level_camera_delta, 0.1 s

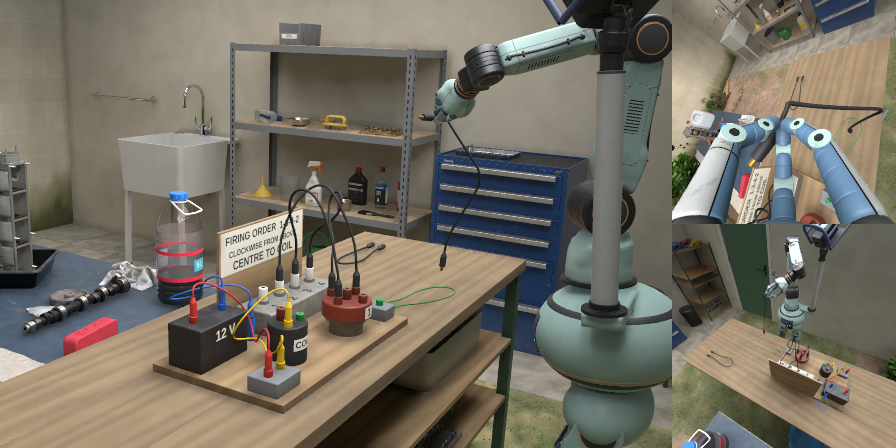R 267 160 1816, -22 52 82, 40 82 -41, 0, tips 0 -14 148, 4 2 149, -5 2 149. Base. Camera 1491, 1 24 97, 100 -3 0

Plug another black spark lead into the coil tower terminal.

R490497470511479490535t500526484i467482471m533482471 B500500500
